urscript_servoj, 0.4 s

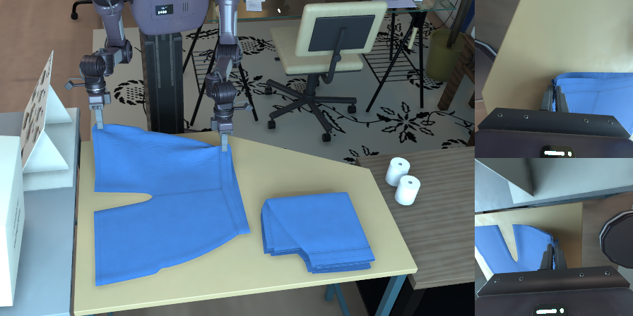R joints -13 -7 18 134 12 -99 -111, 412 -336 110, 35 -6 -94, -92 17 -35, 4. L joints 21 -4 -27 87 30 -94 78, 579 60 50, 23 -4 -97, 96 -16 24, 6. Torso joints 744. Base. Camera 1910 -420 1363, -67 27 -69, 33 94 5
servoj([-0.2188, -0.1140, 0.3200, 2.3351, 0.2013, -1.7206, -1.9310]) # right
rq_move(247) # right
servoj([0.3676, -0.0670, -0.4675, 1.5109, 0.5207, -1.6327, 1.3615]) # left
rq_move(242) # left
set_torso([0.744])
set_base([0.000, 0.000, 0.0000])

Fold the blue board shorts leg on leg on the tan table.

servoj([-0.2036, -0.1789, 0.3368, 2.4235, 0.2008, -1.6493, -1.9810]) # right
rq_move(255) # right
servoj([0.2989, -0.0171, -0.5117, 1.6509, 0.5502, -1.5690, 1.3712]) # left
rq_move(239) # left
set_base([0.000, 0.000, -0.0002])
